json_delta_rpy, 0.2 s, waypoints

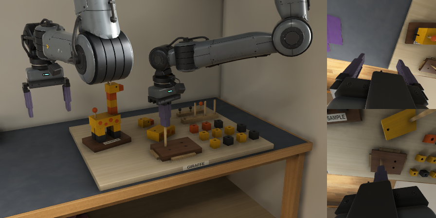R 250 -36 119, 0 0 -100, 28 -96 0, 0. L 320 300 200, 0 0 -100, 0 -100 0, 94. Base. Camera -684 421 522, 85 -41 -33, -44 -90 -2

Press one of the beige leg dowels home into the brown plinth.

{"right": {"position": {"x": -1.4, "y": -1.2, "z": -13.8}}, "left": {"position": {"x": 0.4, "y": 0.2, "z": 0.2}}, "base": {"forward": 0.1, "left": -0.3, "turn_left": 0.1}}
